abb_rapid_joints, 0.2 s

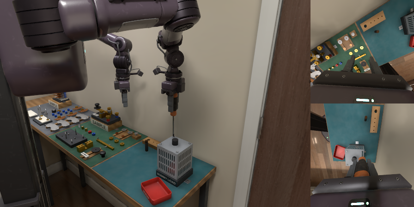R joints 96 -7 -112 72 -70 12 44, 471 86 293, 0 0 -100, 81 59 0, 29. L joints 95 84 -121 125 -68 -15 -57, 316 341 247, 0 0 -100, -9 -100 0, 44. Torso joints 943. Base. Camera 116 -721 647, 30 88 -36, 94 -33 -1
T_ROB_R: MoveAbsJ [95.9,-6.7,-111.7,72.4,-70.0,12.0,44.0], vmax, fine, tool0;
T_ROB_R: g_MoveTo 28.8;
T_ROB_L: MoveAbsJ [94.8,84.0,-120.6,125.2,-68.1,-14.5,-56.7], vmax, fine, tool0;
T_ROB_L: g_MoveTo 43.8;
Set_torso [942.9];
Set_base [0.0,0.0,0.0];

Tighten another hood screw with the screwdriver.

T_ROB_R: MoveAbsJ [94.3,-6.7,-110.5,71.0,-71.2,10.6,55.6], vmax, fine, tool0;
T_ROB_R: g_MoveTo 0.3;
T_ROB_L: MoveAbsJ [94.6,83.7,-120.8,124.9,-67.6,-14.6,-56.9], vmax, fine, tool0;
Set_torso [945.1];
